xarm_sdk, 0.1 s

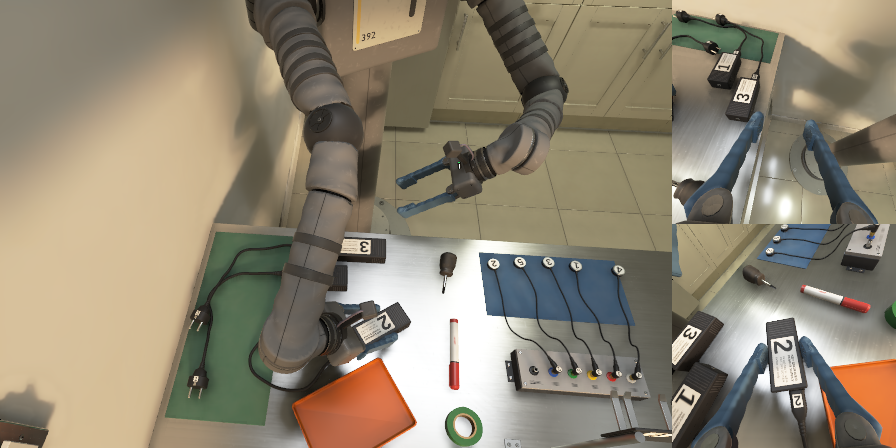R 644 -278 36, -5 71 -71, 100 7 0, 49. L 423 -105 91, -35 -68 -64, -89 45 0, 64. Camera 854 -462 814, -50 22 -84, 41 91 0
right.set_servo_cartesian([644.5, -277.7, 36.3, 180.0, -45.0, 94.1])
right.set_gripper_position(335)
left.set_servo_cartesian([423.2, -105.0, 91.4, -179.6, -50.1, -117.3])
left.set_gripper_position(439)

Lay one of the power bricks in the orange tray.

right.set_servo_cartesian([649.6, -284.6, 64.3, 180.0, -45.0, 90.1])
right.set_gripper_position(267)
left.set_servo_cartesian([423.1, -104.8, 91.5, -179.6, -50.1, -117.3])
